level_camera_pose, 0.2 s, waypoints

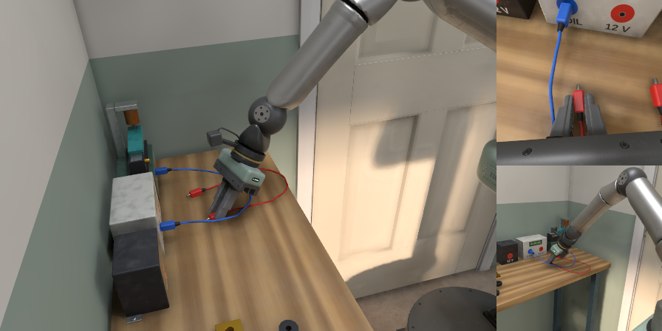R -89 514 638, -50 82 -30, -52 0 86, 13. Camera 1351, -3 54 84, 100 5 0
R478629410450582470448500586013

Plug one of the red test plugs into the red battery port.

R478626410450582470448500586000
